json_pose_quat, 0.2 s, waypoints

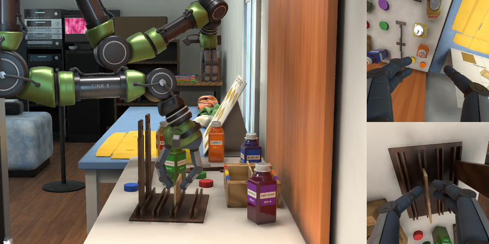R 427 -144 72, -14 1 -99, -99 8 14, 18, tips 0 -18 146, 12 16 146, -12 17 147. L 512 423 282, 0 0 -100, -17 98 0, 60, tips 0 39 146, 12 -38 147, -12 -38 147. Base. Camera 475 -1487 425, -2 99 -15, 100 2 0
{"right": {"position": [0.427, -0.144, 0.072], "rotation": [0.046, 0.676, -0.734, -0.051], "gripper": 0.018, "thumb": [0.000, -0.018, 0.146], "index": [0.012, 0.016, 0.146], "middle": [-0.012, 0.017, 0.147]}, "left": {"position": [0.512, 0.423, 0.282], "rotation": [0.000, 0.087, -0.996, -0.001], "gripper": 0.060, "thumb": [0.000, 0.039, 0.146], "index": [0.012, -0.038, 0.147], "middle": [-0.012, -0.038, 0.147]}, "base": [0.000, 0.000, 0.000]}

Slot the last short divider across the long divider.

{"right": {"position": [0.427, -0.144, 0.073], "gripper": 0.008, "thumb": [0.000, -0.013, 0.146], "index": [0.012, 0.012, 0.147], "middle": [-0.012, 0.011, 0.147]}, "left": {"position": [0.513, 0.423, 0.282], "thumb": [0.000, 0.039, 0.145], "index": [0.012, -0.038, 0.146], "middle": [-0.012, -0.038, 0.146]}}
